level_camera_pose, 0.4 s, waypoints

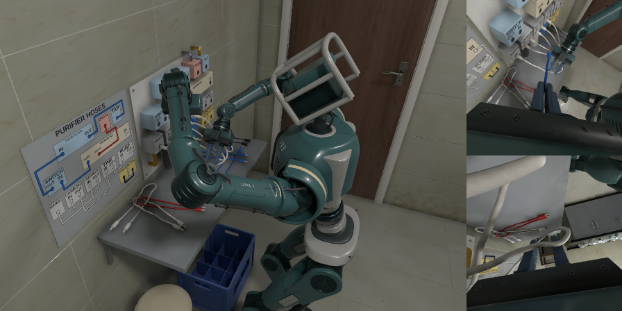R -77 774 1119, -26 68 -68, 93 -2 -37, 28. L -142 514 976, 1 79 61, 100 0 -2, 5. Base. Camera 1763, 1 56 83, 100 -1 0
R481694530474568432593498463028 L464628494501579561600500498005 B500500500

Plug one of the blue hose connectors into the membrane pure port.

R481694530475569432593498464028 L464628494502579561600500496000
